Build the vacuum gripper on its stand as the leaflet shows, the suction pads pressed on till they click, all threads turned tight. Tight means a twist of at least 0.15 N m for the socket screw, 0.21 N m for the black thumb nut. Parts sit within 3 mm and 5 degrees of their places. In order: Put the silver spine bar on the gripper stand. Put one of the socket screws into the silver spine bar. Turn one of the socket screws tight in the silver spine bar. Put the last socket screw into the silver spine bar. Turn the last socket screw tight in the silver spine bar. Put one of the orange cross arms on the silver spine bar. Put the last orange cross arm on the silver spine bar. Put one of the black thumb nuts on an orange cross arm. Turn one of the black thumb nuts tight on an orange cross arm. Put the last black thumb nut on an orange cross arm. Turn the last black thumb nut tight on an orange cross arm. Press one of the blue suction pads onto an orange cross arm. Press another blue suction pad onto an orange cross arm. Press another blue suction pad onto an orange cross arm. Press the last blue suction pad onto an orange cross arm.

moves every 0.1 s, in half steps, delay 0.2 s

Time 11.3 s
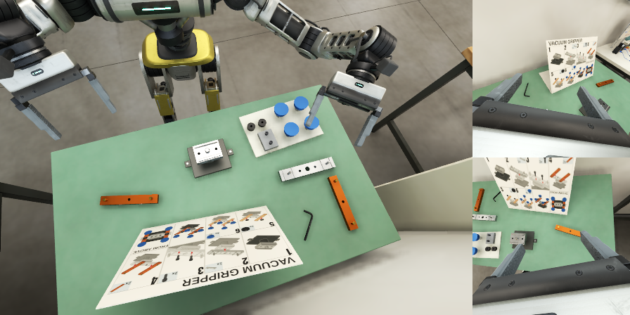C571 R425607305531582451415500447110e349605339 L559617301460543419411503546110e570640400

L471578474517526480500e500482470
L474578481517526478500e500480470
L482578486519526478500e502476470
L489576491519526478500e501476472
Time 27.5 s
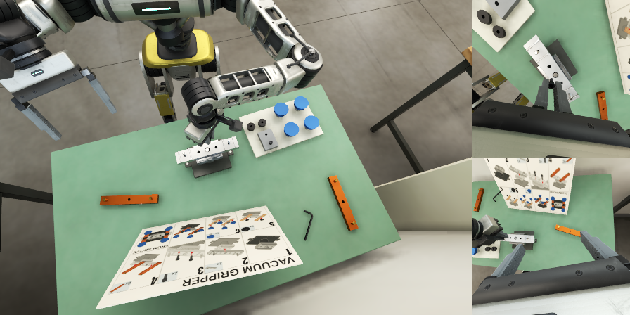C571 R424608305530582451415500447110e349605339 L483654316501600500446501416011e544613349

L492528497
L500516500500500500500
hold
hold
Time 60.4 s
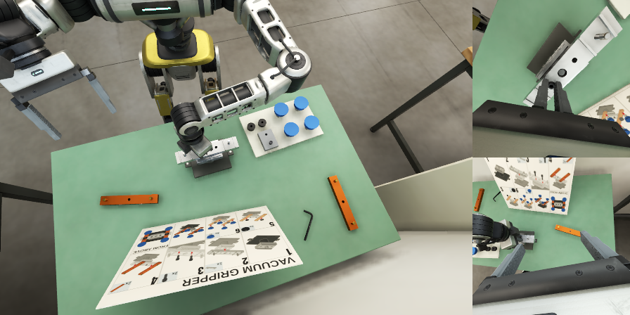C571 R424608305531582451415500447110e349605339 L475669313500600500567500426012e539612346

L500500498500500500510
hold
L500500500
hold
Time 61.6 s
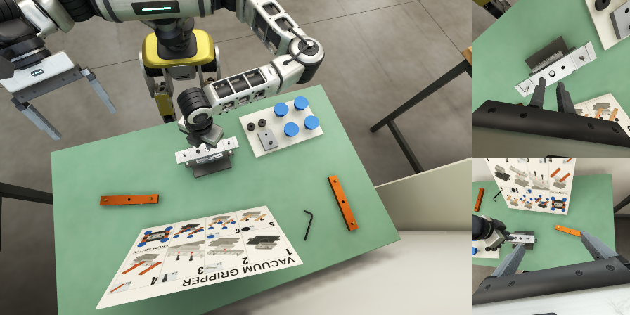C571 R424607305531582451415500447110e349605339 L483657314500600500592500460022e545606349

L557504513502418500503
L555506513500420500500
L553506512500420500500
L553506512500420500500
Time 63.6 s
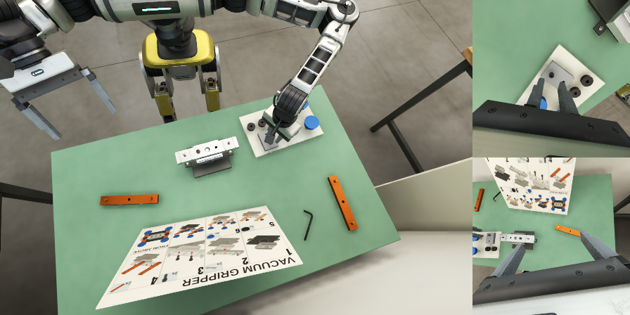C571 R425608305531582451415500447110e349605339 L539672327500600500430500571028e576610389

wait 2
L500518500
L500538502
L500546502
L500540500
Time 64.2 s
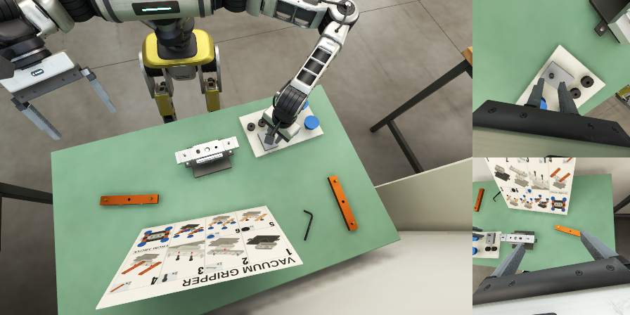C571 R424608305531582451415500447110e349605339 L539674327500600500429500571028e576611389

L500532500
L500524500
L500514500
L500504500
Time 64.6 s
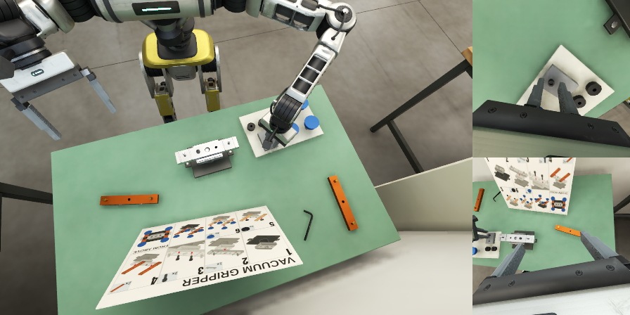C571 R424608305531582451415500447110e349605339 L539683328500600500430500571028e575613388

hold
L500500500500500498472
hold
hold
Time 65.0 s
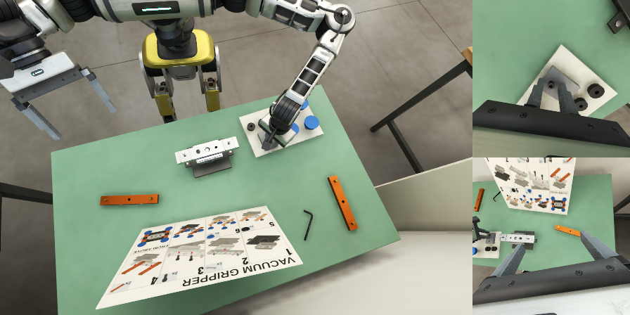C571 R424608305531582451415500447110e349605339 L539684328500600500430500571028e575614388

hold
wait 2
L500480500
L498458500500498500500
L490438499500480500500e500476496
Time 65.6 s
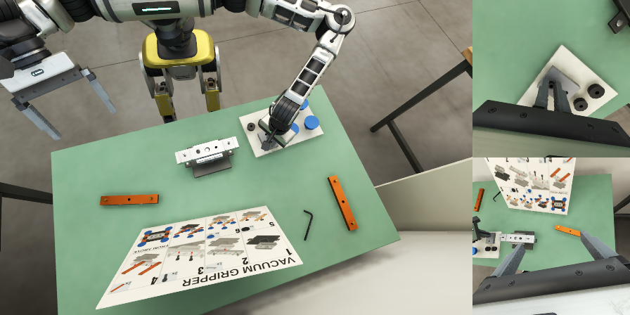C571 R424608305531582451415500447110e349605339 L539684328501600500430500571011e575614388

L478430495500460502500
L461434491500448502500
L449446490502442500500
L445458487502440500500
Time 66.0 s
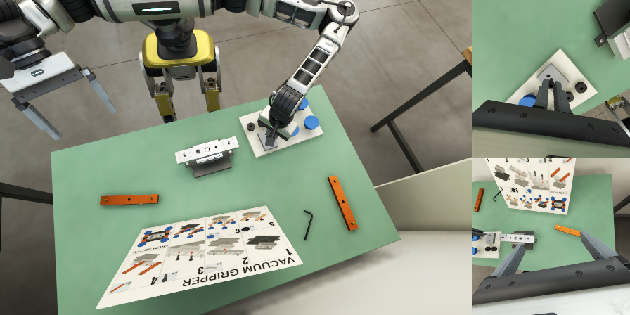C571 R424608305531582451415500447110e350605339 L536670327500600499417500555011e575610388

L443466487500440500500
L443472487500438500500
L441476487500438502500
L441478487500440502500
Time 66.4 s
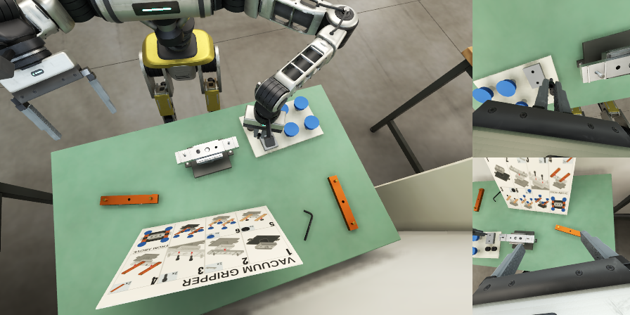C571 R424608305531582451415500447110e350605339 L523661324500600500401500513011e572608379

L441478487500440500500
L439480487500438500500e469488454
L437482486500438502500e465486455
L433486484500440502500e459486453
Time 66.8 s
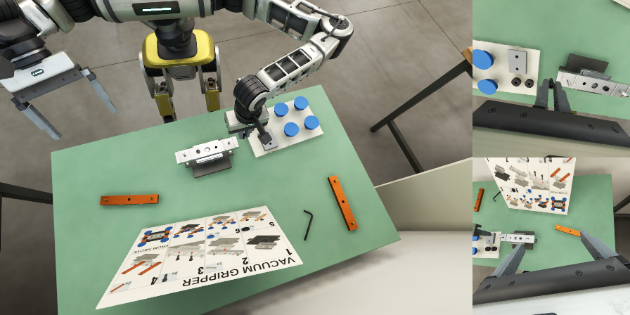C571 R425608305531582451415500447110e350605339 L510656322500600500406500467011e566607369

L429494483500440500500e454490450
L433512484500446500500e455506454
L445528487500456500500e462514465
L470534494500474502500
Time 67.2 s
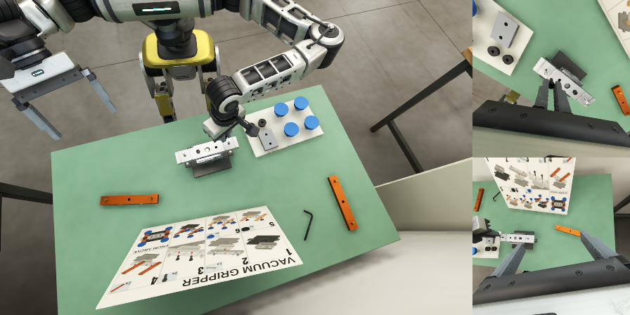C571 R424608305531582451415500447110e350605339 L495654318500600500430500429011e557604359

L490528499
L500516500
hold
hold
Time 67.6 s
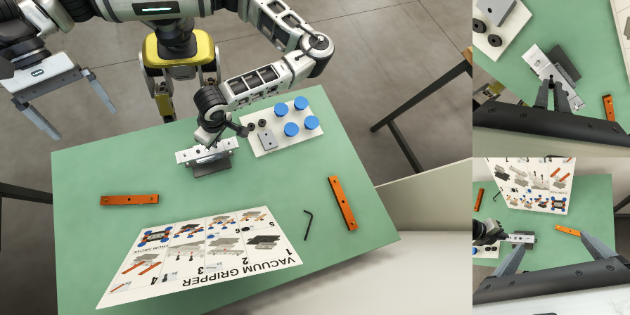C571 R425608305531582451415500447110e349605339 L489661317499600500442499418011e552607354

hold
L500502500500500498500
L500506498
L500510498502500498500
L500510500
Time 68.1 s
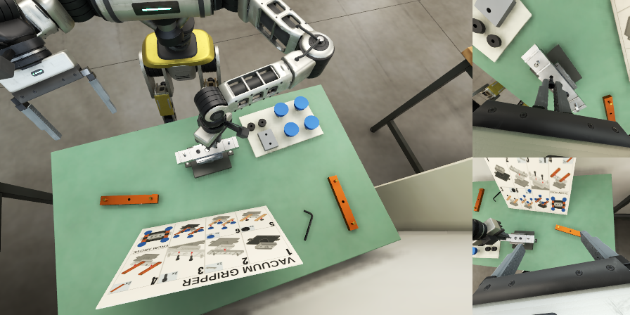C571 R425608305531582451415500447110e349605339 L490661317500600499442499418011e552607354

L500510500
L500510500
L500510500
L500510500
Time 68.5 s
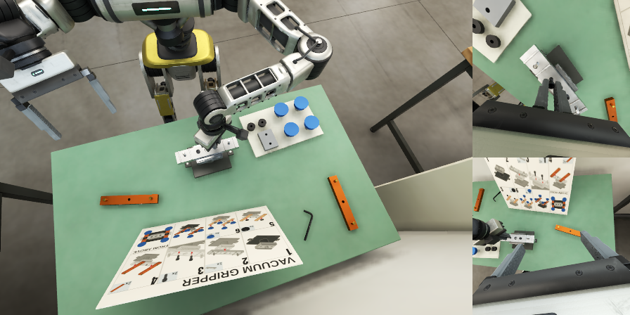C571 R424608305531582451415500447110e349605339 L490663317500600500442501418011e551608354

L500510500
L500512500
L500512500
L500510500
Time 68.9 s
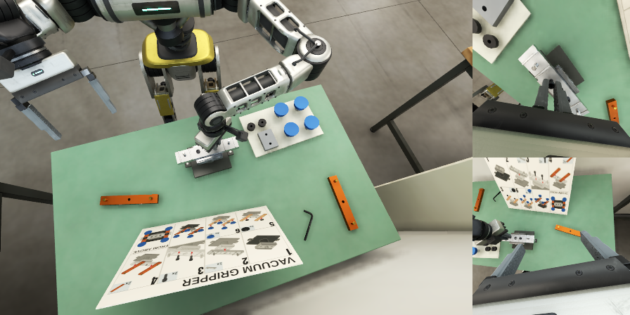C571 R424608305531582451415500447110e349605339 L490665317500600500442501418011e551609354

L500510500
L500510500
L500508500
hold
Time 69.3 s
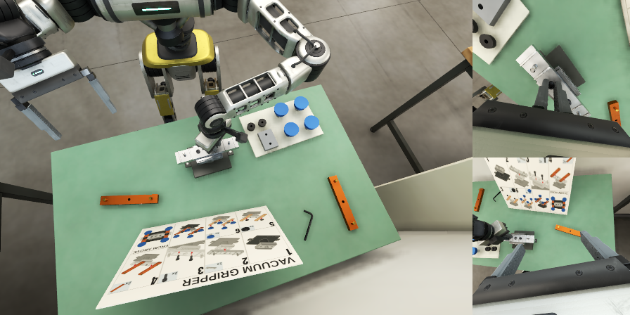C571 R424608305531582451415500447110e349605339 L489668317500600500442501418012e551610354

hold
L500508500500550500500
L500508500500598500500
L500508500500616500500
L502508500500618500500
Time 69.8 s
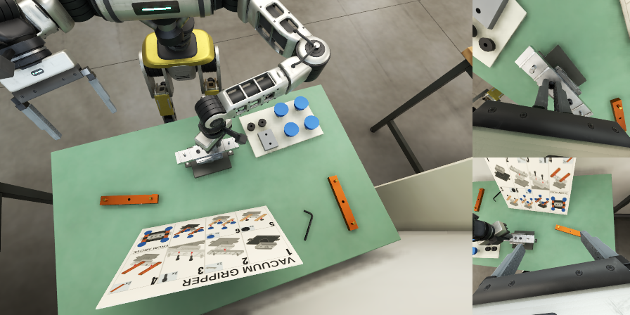C571 R424608305531582451415500447110e349605339 L489668317500600500438500421011e551610354

L502508500500618500500e500496500
L502508500500618500500e500494500
L502508500502620500500e500498500
L502508500502620498500e502496500
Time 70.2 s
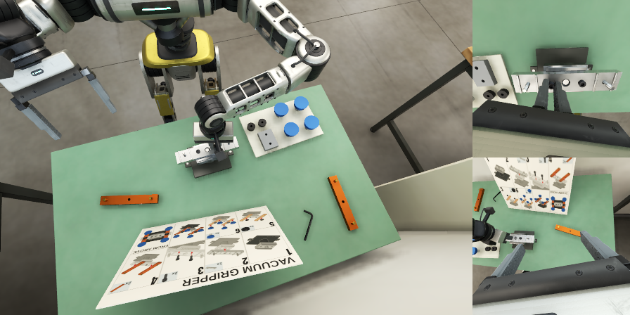C571 R424608305531582451415500447110e349605339 L489668317500600500400500507011e551610354

L502508500500618498500
L504508500500618500500
L504508500500618500500
L504508500500618498500
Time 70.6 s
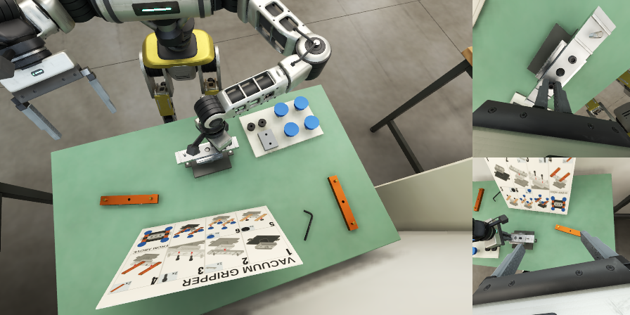C571 R424608305531582451415500447110e350605339 L489668317500600500435500576011e551608353

L504508498502618498500
L504508498502618498500
L504508498500618500500e500492500
L504508498500618500500e500492500
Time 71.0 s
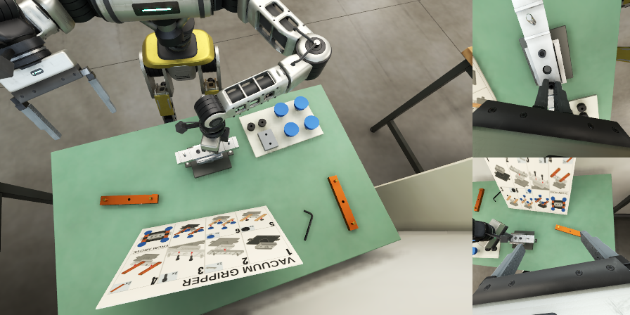C571 R424607305531582451415500447110e350605339 L489668317500600500529500596011e551609354

L504508498500618498500
L502508498500620498500
L502508498500620500500
L502508498500618500500
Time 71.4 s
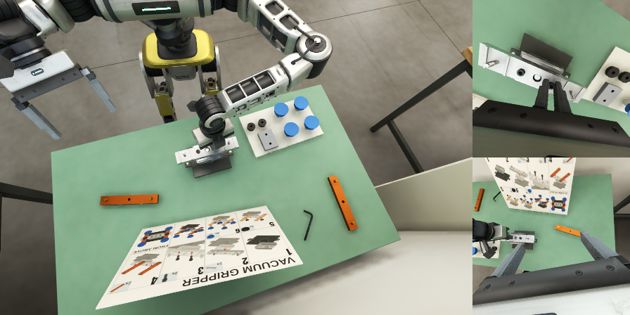C571 R424608305531582451415500447110e350605339 L489668317500600500593500538011e551607354

L502508498500618500500
L502508498500610500500
L502508498500568498500
L500508498500524498500
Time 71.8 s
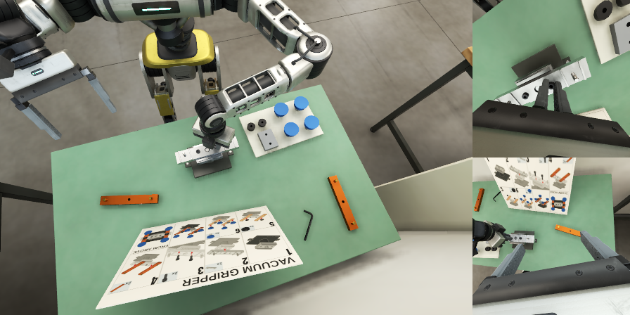C571 R424608305531582451415500447110e350605339 L489668317500600500587500451011e551607354

hold
hold
L500500498
hold
hold
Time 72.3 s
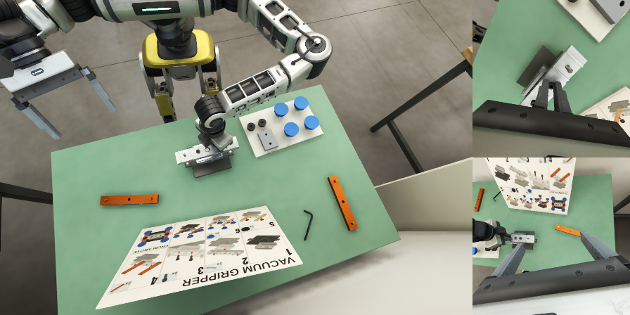C571 R424607305531582451415500447110e350605339 L489668317501600500569499427011e551607353

hold
L500500500
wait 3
L500504498500498500510
L500508498500490500500
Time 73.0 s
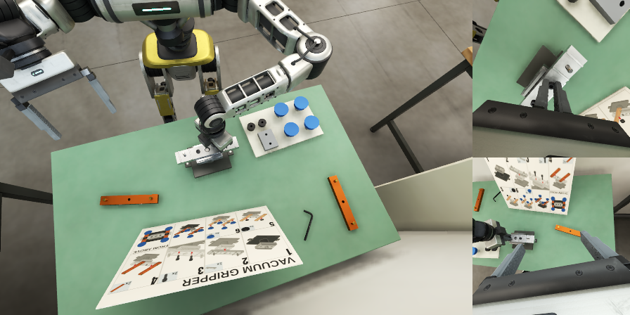C571 R424608305531582451415500447110e350605339 L489668317501600500569499427011e551607353

L500506500500450500500
L500500500500406500500
L500498500500386500500
L500500500498382500500
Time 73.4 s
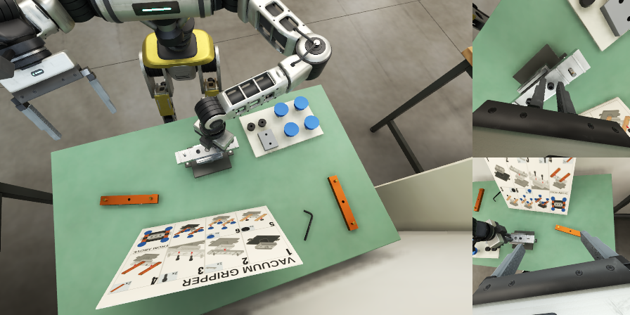C571 R424608305531582451415500447110e350605339 L490669317501600500586500448021e551608353

L502500500498382500500
L500500500500384500500
L500500500500384500500e500500500
L500500500500382500500
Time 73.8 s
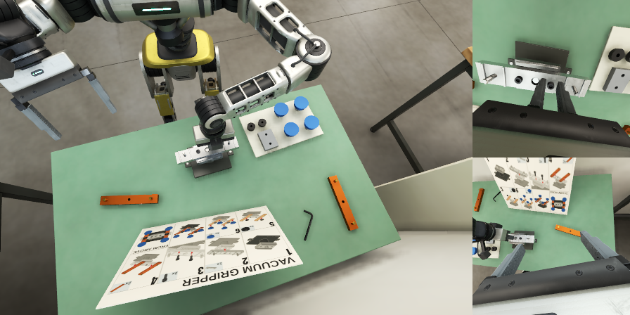C571 R424608305531582451415500447110e350605339 L490669317501600500594499534021e551609354

L500500500500382500500
L500502500500384500500
L500502500498384500500e500500500
L500500500498382500500
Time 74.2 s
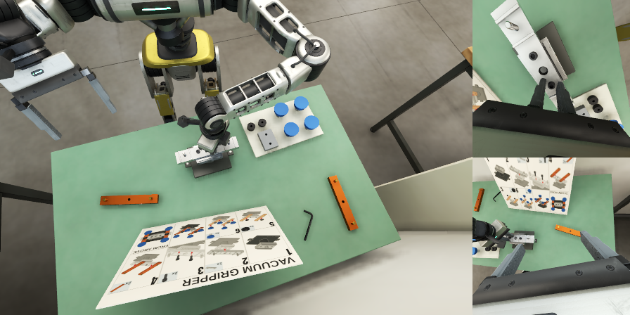C571 R424608305531582451415500447110e349605339 L490669317501600501533499595021e551610354

L500498500500382500500
L500500500500384500500
L500500500500384500500
L500500500498384500500e500498500
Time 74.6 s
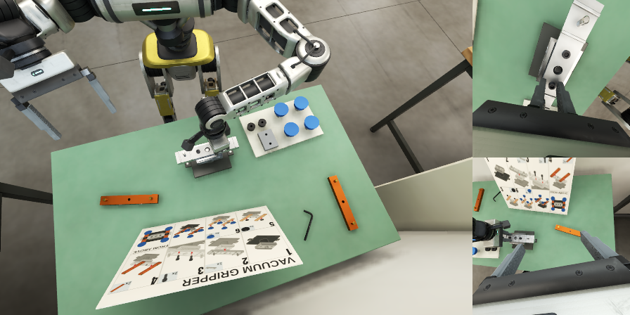C571 R424608305531582451415500447110e350605339 L490669317500600500447500585021e551610354

L500500500498382498500
L500500500500382500500
L500500500500384500500
L500500500500384500500
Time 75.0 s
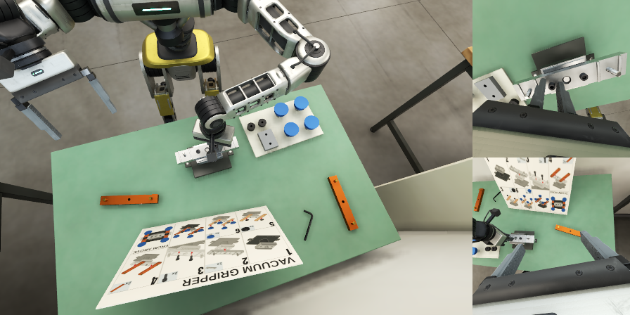C571 R424608305531582451415500447110e350605339 L490669317501600500401501512021e551611354

L500500500500382500500
L500500500500390500478e500500500
L500500500500432500500
hold
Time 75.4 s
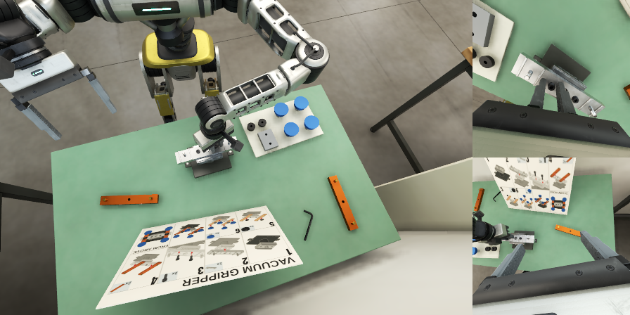C571 R424608305531582451415500447110e350605339 L490669317500600500428501431021e551612354

hold
L500500500500508500500
L500500500500550500500
L500500500500594500500
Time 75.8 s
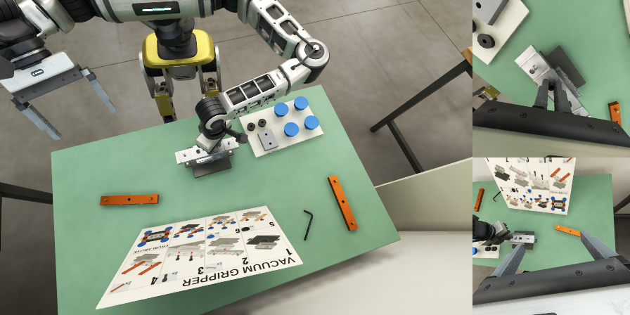C571 R424608305531582451415500447110e350605339 L490669317500600500442500419012e551612354

L500500502500614500500
L500500502500616500500
L502500502500616500500
L502500502500618500500
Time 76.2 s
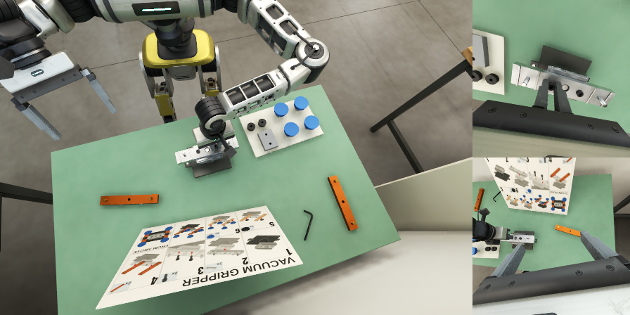C571 R424608305531582451415500447110e350605339 L489669317500600500403500475012e551612354

L502500502502618500500e502488500
L504500502502618498500
L504500502500618498500
L504500500500618500500
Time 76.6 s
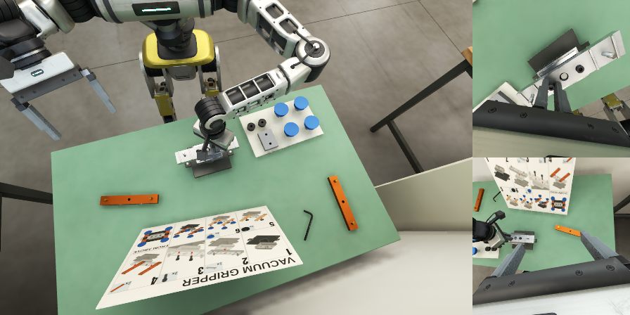C571 R424608305531582451415500447110e350605339 L489669317500600500420500559012e551610354

L504500500502616500500
L504500500500616498500
L504500500500618498500
L504500498500618500500
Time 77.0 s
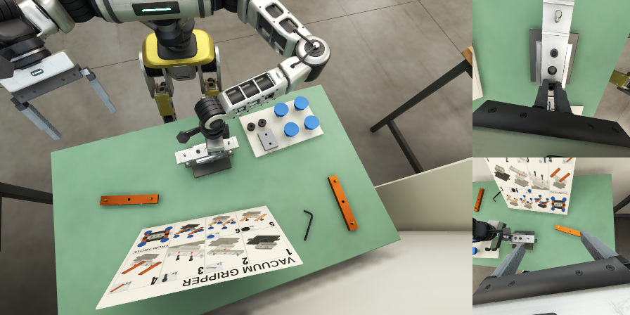C571 R424608305531582451415500447110e350605339 L489669317500600500496500600012e551610354

L504500498500616500500e500494500
L504500498500616498500
L504500497500618498500
L504500497500618500500
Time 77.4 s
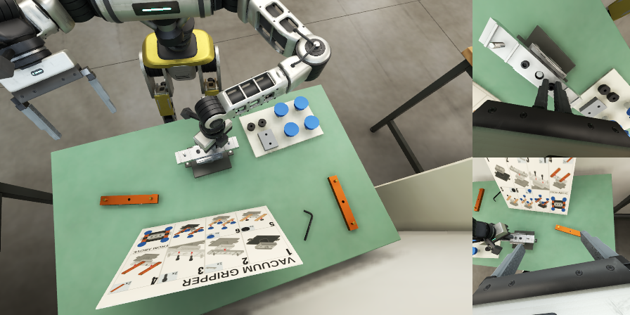C571 R424607305531582451415500447110e350605339 L489669317500600500575500566012e551609354

L504500497500616500500
L502500496500616500500
L502500496500616500500e498488498
L502500496498610500500
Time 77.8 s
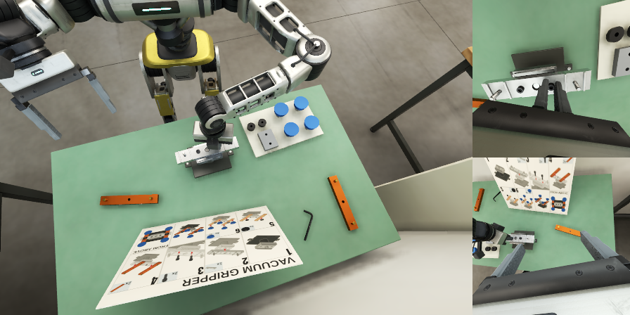C571 R424608305531582451415500447110e350605339 L489669317500600501598500482012e551609354

L500500496498568500500
L500500498500524500500
hold
hold
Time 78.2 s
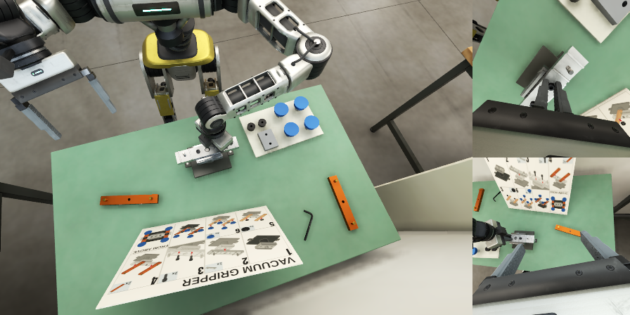C571 R424608305531582451415500447110e350605339 L490669317500600501569500427012e551608354

L500500498498496500510
L500500498498486500500
L500500498500448500500
L500500498500406500500
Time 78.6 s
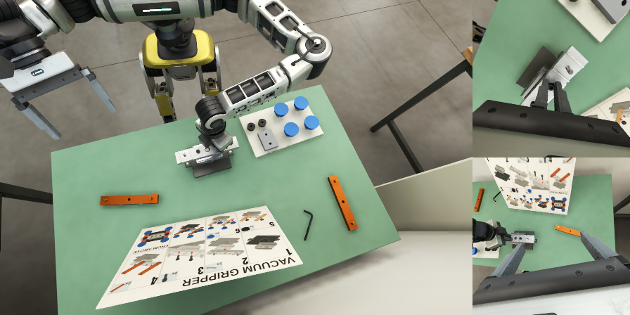C571 R424608305531582451415500447110e350605339 L490669317500600500569500427012e551608354

L500500500500386500500
L500500500500384500500
L500500500500384500500
L500502500500382500500
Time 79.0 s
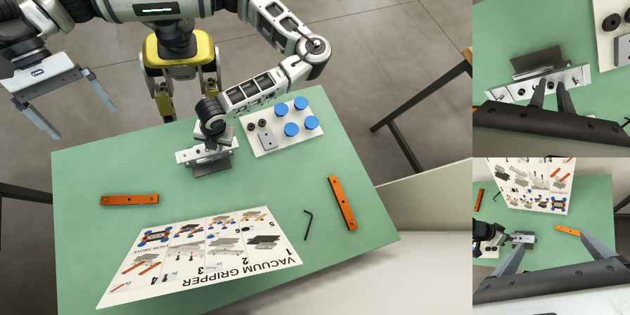C571 R424608305531582451415500447110e350605339 L490669317500600500600500490022e551608354

L500500500500382500500
L500500500500384500500e500498500
L500500500500384500500
L500500500498382500500
